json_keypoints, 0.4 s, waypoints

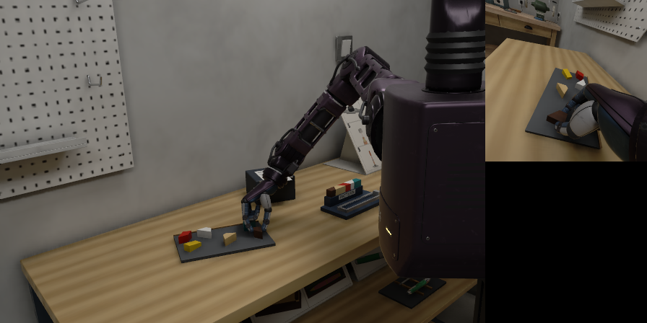R 334 -408 27, -7 40 -91, 99 16 0, 8, tips 13 25 105, 13 54 105, 5 37 62, -8 34 55, -18 33 50. Base. Camera 239 552 481, 12 -95 -28, -99 -11 -5
{"arm": {"points": [342.1, -456.2, 137.2, 320.0, -410.7, 27.5, 347.4, -406.2, 27.4], "thumb": [13.0, 25.1, 104.6], "index": [12.7, 54.4, 105.5], "middle": [5.4, 36.6, 62.2], "ring": [-8.2, 34.0, 55.5], "little": [-18.0, 32.7, 50.2]}, "base": [0.0, 0.0, 0.000]}

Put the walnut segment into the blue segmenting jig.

{"arm": {"points": [342.1, -456.2, 137.1, 323.8, -410.0, 27.4, 343.5, -406.8, 27.3], "thumb": [13.7, 36.9, 100.9], "index": [14.6, 44.5, 101.9], "middle": [5.4, 36.6, 59.2], "ring": [-8.2, 34.0, 52.5], "little": [-17.1, 32.7, 47.6]}}
